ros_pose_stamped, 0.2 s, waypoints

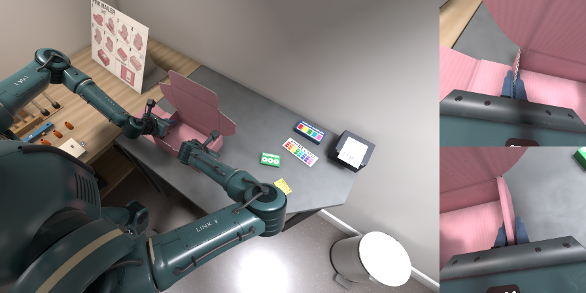R 480 -106 850, 54 2 -84, 3 -100 0, 13. L 497 125 860, 76 2 -65, 3 -100 0, 2. Base. Camera 176 -366 1594, 40 30 -87, 59 -81 0
right_pose: {position: {x: 0.4798, y: -0.1056, z: 0.8503}, orientation: {x: -0.960, y: -0.016, z: -0.279, w: 0.006}}
right_gripper: {position: 0.0133}
left_pose: {position: {x: 0.4974, y: 0.1245, z: 0.8605}, orientation: {x: -0.909, y: -0.013, z: -0.416, w: 0.004}}
left_gripper: {position: 0.0021}
base: {forward: 0.0000, left: 0.0000, turn_left: 0.000}

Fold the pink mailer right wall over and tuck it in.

right_pose: {position: {x: 0.4809, y: -0.1062, z: 0.8332}, orientation: {x: -0.959, y: -0.017, z: -0.284, w: 0.003}}
left_pose: {position: {x: 0.4969, y: 0.1276, z: 0.8477}, orientation: {x: -0.904, y: -0.014, z: -0.427, w: 0.006}}
left_gripper: {position: 0.0000}
base: {forward: -0.0001, left: 0.0000, turn_left: 0.000}
